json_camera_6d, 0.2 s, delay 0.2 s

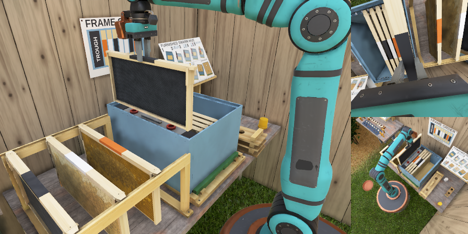R -119 -223 838, 1 90 44, -66 34 -67, 27. Base. Camera 716, -1 -90 -44
{"arm": {"position": [-0.119, -0.223, 0.838], "rotation": [0.754, 0.283, -0.593, -0.657, 0.338, -0.674], "gripper": 0.027}, "base": [0.000, 0.000, 0.000]}

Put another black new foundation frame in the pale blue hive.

{"arm": {"position": [-0.039, -0.265, 0.930], "rotation": [0.752, 0.286, -0.595, -0.660, 0.340, -0.670], "gripper": 0.016}, "base": [0.000, 0.000, 0.000]}
